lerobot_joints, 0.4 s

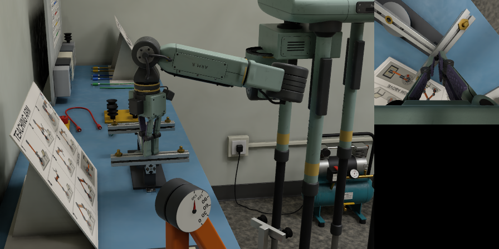R joints -87 103 77 92 76 102 135, 632 331 963, 0 0 -100, -60 80 0, 9. Torso joints 619. Base. Camera 740 1611 1452, -15 -94 -32, -99 16 1
{"j1.pos": -86.8, "j2.pos": 103.0, "j3.pos": 77.1, "j4.pos": 91.9, "j5.pos": 76.2, "j6.pos": 102.1, "j7.pos": 135.2, "grip.pos": 7, "t1.pos": 619.0, "forward.pos": 0.0, "left.pos": 0.0, "turn_left.pos": 0.0}

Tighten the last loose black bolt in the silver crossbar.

{"j1.pos": -86.7, "j2.pos": 102.7, "j3.pos": 76.9, "j4.pos": 91.9, "j5.pos": 76.5, "j6.pos": 102.3, "j7.pos": 138.5, "grip.pos": 20, "t1.pos": 619.0, "forward.pos": -0.2, "left.pos": 0.1, "turn_left.pos": 0.0}
